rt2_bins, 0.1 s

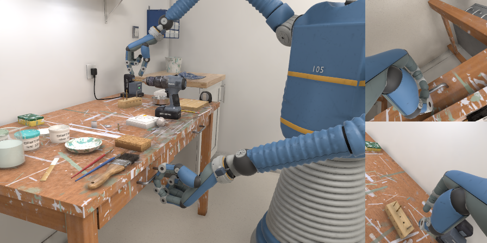R 693 -748 304, 5 -4 -100, 90 -43 6, 7, tips 26 51 198, 29 99 200, 10 70 120, -18 65 106. L 839 1 27, 69 -71 14, -10 10 99, 0, tips 30 -63 174, 34 -86 178, 11 -71 106, -18 -67 94. Camera 1142 853 480, -41 -87 -27, -91 41 3

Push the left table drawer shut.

0 128 128 128 128 128 128 242 128 128 128 128 128 128 128 128 128 128 128 128 128 128 128 128 128 128 255 128 128 128 128 128 128 128 128 128 128 127 127
